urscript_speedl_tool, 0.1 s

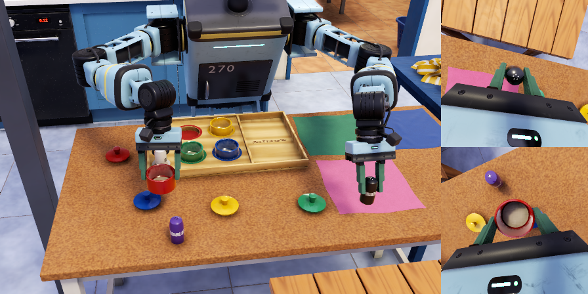R -154 700 893, 0 96 -27, -100 -1 -2, 75. L 381 712 853, 7 89 -44, -99 0 -15, 35. Base. Camera 838, 0 57 82, 100 0 0

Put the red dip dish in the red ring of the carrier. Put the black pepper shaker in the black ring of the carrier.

speedl(in_tool([-0.134, -0.157, -0.042, 0.05, -0.02, -0.21]), a=5) # right
rq_move(94) # right
speedl(in_tool([-0.040, 0.002, -0.067, -0.08, 0.00, 0.16]), a=5) # left
rq_move(188) # left
set_base([0.000, 0.000, 0.00])
